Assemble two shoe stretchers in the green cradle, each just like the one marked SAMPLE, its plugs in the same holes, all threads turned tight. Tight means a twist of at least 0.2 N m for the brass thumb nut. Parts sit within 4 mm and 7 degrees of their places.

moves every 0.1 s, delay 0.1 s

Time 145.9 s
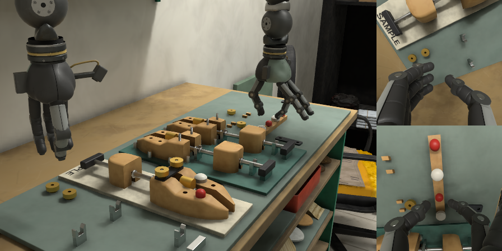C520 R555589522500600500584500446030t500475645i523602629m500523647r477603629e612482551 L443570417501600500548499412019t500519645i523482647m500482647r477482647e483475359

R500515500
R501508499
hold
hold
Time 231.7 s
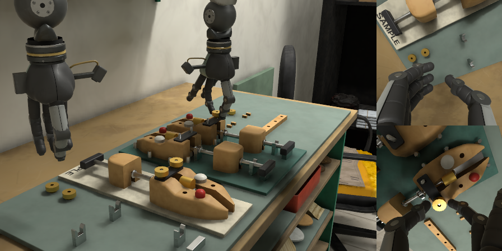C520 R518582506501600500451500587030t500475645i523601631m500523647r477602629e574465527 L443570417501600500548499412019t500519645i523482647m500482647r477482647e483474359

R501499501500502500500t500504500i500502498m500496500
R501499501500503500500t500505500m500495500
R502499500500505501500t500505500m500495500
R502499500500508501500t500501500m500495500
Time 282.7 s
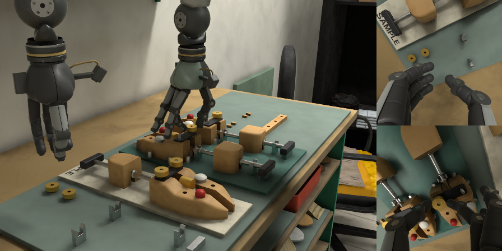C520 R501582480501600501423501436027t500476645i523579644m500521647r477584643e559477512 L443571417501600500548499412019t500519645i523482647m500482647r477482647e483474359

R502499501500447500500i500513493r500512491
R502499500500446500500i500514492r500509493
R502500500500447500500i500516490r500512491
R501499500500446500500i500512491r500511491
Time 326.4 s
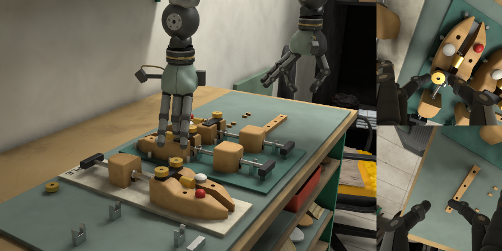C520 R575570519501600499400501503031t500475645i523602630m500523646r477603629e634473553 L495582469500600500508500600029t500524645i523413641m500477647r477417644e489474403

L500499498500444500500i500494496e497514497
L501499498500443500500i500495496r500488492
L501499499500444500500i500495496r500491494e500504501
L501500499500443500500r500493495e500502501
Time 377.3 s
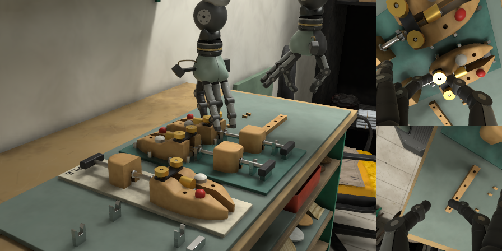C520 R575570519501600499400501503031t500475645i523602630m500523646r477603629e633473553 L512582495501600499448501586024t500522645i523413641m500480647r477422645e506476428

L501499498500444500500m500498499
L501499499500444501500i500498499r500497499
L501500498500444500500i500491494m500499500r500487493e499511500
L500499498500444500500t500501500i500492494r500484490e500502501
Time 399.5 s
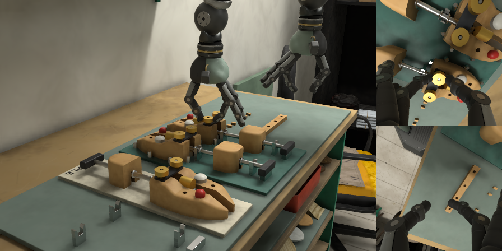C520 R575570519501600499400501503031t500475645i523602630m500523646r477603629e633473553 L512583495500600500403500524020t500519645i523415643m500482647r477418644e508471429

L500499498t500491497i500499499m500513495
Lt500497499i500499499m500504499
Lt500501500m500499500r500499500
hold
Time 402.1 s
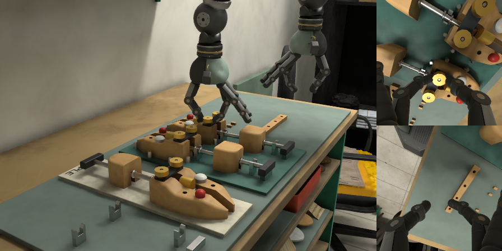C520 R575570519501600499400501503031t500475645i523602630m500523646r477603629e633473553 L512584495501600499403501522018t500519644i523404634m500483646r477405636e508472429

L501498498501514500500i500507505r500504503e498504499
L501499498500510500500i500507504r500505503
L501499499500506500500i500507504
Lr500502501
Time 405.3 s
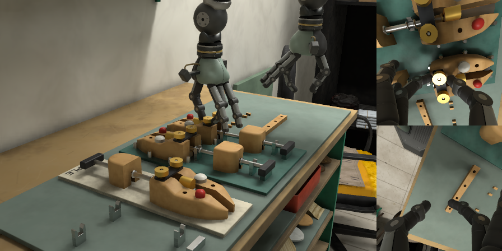C520 R575570519501600499400501503031t500475645i523602630m500523646r477603629e633473553 L512583495501600500433501575025t500522644i523422645m500480646r477421645e508471429

Lt500504500i500486492m500496500r500483489
Lt500502500i500487491r500485489
L500497498i500490493r500488491
L500493498i500492495r500492494
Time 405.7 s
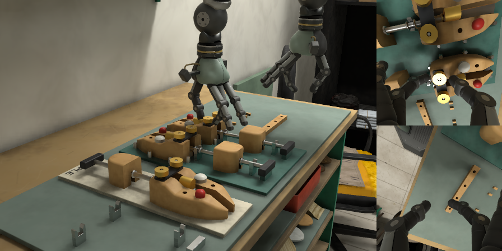C520 R575570519501600499400501503031t500475645i523602630m500523646r477603629e633473553 L512583495501600500433501575034t500527645i523407636m500475646r477404634e508471429

L500483497500499500500i500495497
L499471494500498500500i500495496
L494459485500496500500
L488454474500495500500i500496497
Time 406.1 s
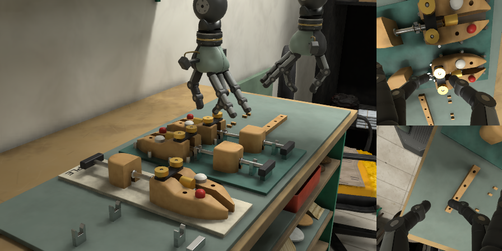C520 R575570519501600499400501503031t500475645i523602630m500523646r477603629e633473553 L511574493501600500432501573034t500527645i523401632m500475646r477398629e508466427

L480459461500494500500
L475470452500493500500
L470483445500492500500i500499499r500500499
L470492444499492499500
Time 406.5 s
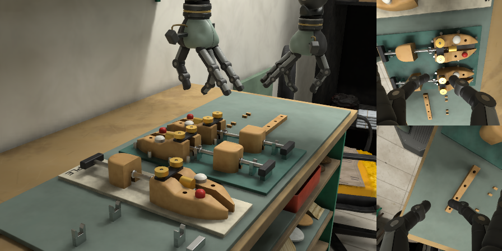C520 R575570519501600499400501503031t500475645i523602630m500523646r477603629e633473553 L502559476500600501425500566034t500527645i523397629m500475646r477398630e500454410

L470498443499492499500r500499499e483494452
L470500443499492500500r500496497
L471503444500493500500r500496496
L473507447500495500500r500498498e486515452
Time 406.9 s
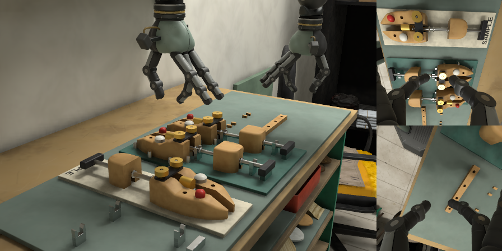C520 R575570519501600499400501503031t500475645i523602630m500523646r477603629e634473553 L489558453501600500418500557034t500527645i523397629m500475646r477399630e492451388

L480512460499497500500e488519466
L487515475499498500500e491519482
L494511489
hold
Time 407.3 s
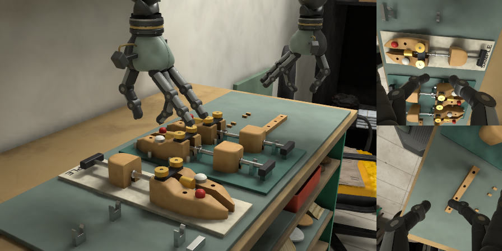C520 R575570519501600500400501503031t500475645i523602630m500523646r477603629e634473553 L480564438501600500415501553034t500527645i523397629m500475646r477397629e487457372

hold
hold
hold
hold
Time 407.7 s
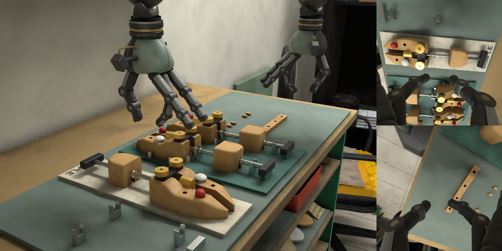C520 R575570519501600499400501503031t500475645i523602630m500523646r477603629e634473553 L481564438501600499415501553034t500527645i523397629m500475646r477398629e486458371

hold
hold
hold
hold
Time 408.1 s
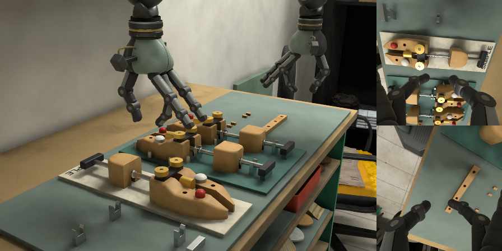C520 R575570519501600499400501503031t500475645i523602630m500523646r477603629e634473553 L480564438501600499415501553034t500527645i523397629m500475646r477398629e486458371

hold
hold
hold
hold
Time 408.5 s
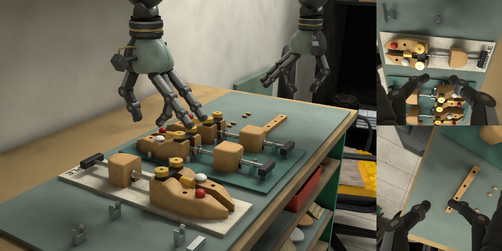C520 R575570519501600499400501503031t500475645i523602630m500523646r477603629e634473553 L480564438501600500415501553034t500527645i523397629m500475646r477398629e486458371

done
